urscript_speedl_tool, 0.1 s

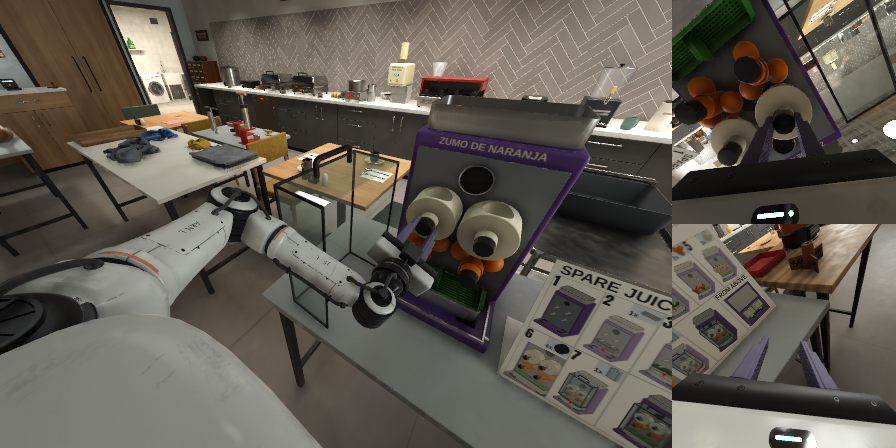R 500 551 -72, 82 53 21, -4 43 -90, 56. L 211 336 446, 57 0 82, -75 -41 52, 38. Base. Head 40 36. Camera 621, 0 59 81, 100 0 0

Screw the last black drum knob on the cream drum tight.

speedl(in_tool([0.000, 0.000, 0.000, 0.00, 0.00, 0.00]), a=5) # right
rq_move(143) # right
speedl(in_tool([0.001, 0.004, 0.001, 0.04, 0.04, 2.17]), a=5) # left
rq_move(196) # left
set_base([0.000, 0.000, 0.00])
set_head([0.00, 0.00])
